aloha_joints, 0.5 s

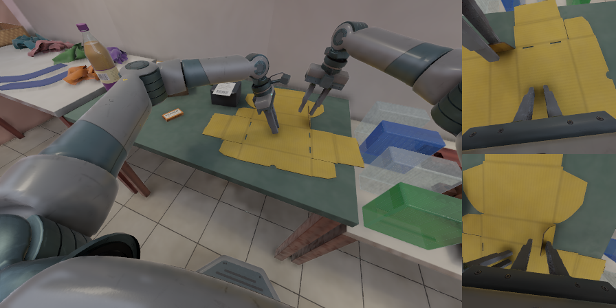R joints 98 16 -95 55 103 -87 39, 774 -106 71, 0 12 -99, 0 -99 -12, 36. L joints 89 24 -89 82 103 -69 -34, 686 1 18, 1 -43 -90, -100 0 -1, 25. Torso joints 587. Base. Head 17 49. Camera 127 23 465, 62 19 -76, 30 -96 0
[1.552, 0.413, -1.552, 1.428, 1.789, -1.197, -0.600, 0.19, 1.708, 0.273, -1.658, 0.952, 1.801, -1.525, 0.679, 0.28, 0.587, 0.000, 0.000, 0.000, 0.301, 0.859]

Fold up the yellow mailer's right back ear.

[1.536, 0.406, -1.564, 1.424, 1.779, -1.189, -0.599, 0.19, 1.644, 0.239, -1.673, 0.940, 1.812, -1.431, 0.689, 0.28, 0.585, 0.000, 0.000, 0.000, 0.300, 0.859]
